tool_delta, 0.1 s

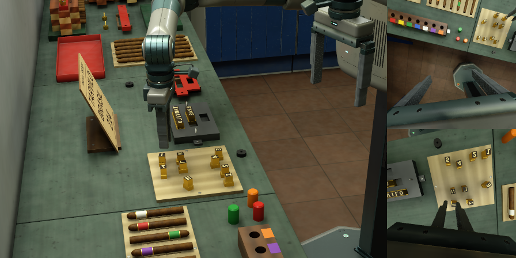R -99 841 1489, 1 100 1, -16 1 -99, 26. L 294 596 1264, 0 100 0, -51 0 86, 128. Base. Camera 921, -1 48 88, 100 3 0

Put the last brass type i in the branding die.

R497511512499499493500 L500500500 B500500500
